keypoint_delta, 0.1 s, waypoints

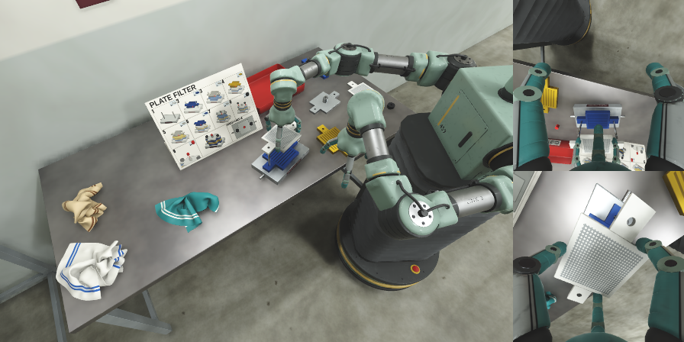R 57 761 690, 0 100 0, 75 0 -67, 114, tips 0 -59 148, 60 33 147, -60 33 147. L 251 702 509, 0 100 0, -20 0 -98, 142, tips 0 82 147, 71 -41 147, -71 -41 147. Base. Camera 913, -4 82 57, 100 5 0

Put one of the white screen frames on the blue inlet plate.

R498503498510499489489500509t500517500i463488499m536487499 L500500501 B500500500
